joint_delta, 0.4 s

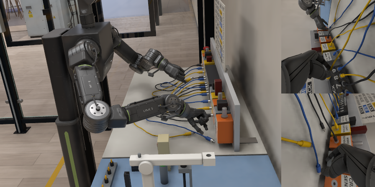R joints 23 57 -39 107 38 -39 -25, 549 -272 45, 52 -30 -80, 53 84 3, 13, tips 13 21 104, 13 56 106, 6 37 62, -8 34 55, -18 33 50. L joints 29 33 -52 133 4 -75 -14, 476 70 136, 69 30 -66, -43 90 -3, 0, tips 11 -33 105, 13 -48 106, 6 -37 54, -8 -36 49, -18 -34 44. Torso joints 778. Base. Camera 490 -1490 721, -14 92 -38, 99 11 -10

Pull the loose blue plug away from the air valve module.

R485474487454478539488490t500506500i501489500m500500499r500500499l500500500 Lt501491497i501508497m500500500r500500500l501499499 B500500500
